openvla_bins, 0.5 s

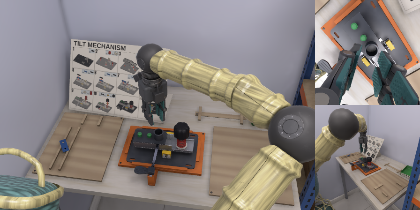R -10 34 1158, 4 75 66, 89 -32 31, 30. Camera 967, -4 -75 -66

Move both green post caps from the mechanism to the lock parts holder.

103 148 157 123 30 42 69
